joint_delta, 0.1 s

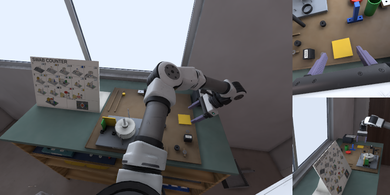R joints 28 106 117 80 78 104 15, 569 -409 63, 27 55 -79, 90 -43 1, 84. Torso joints 619. Base. Head -20 43. Camera 247 -28 596, 68 -25 -69, -34 -94 0

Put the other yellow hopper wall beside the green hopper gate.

R505482511496514487499500 B500500500 E499500
